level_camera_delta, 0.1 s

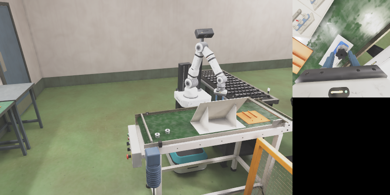R 680 829 1708, 0 100 -1, -84 1 54, 45. Base. Camera 932, -1 41 91, 100 3 0

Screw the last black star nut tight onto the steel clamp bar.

R500500500500466500485 B500500500
